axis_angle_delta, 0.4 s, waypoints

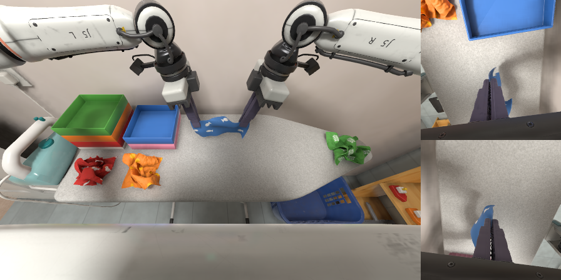R 450 -107 1005, 0 21 -98, -100 -1 0, 3. L 449 45 1003, 0 -21 -98, 100 -1 0, 3. Base. Head 0 55. Camera 142 0 1342, 57 0 -82, 0 -100 0

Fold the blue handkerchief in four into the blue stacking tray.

right position: 0.0 -0.1 -0.1; rotation: -0.97 -0.21 -0.13 0.4; gripper: 0.6
left position: 0.0 0.2 -0.1; rotation: 0.90 -0.03 0.43 0.3; gripper: 0.0
base: 0.0 0.0 0.0
head: -0.1 -0.1
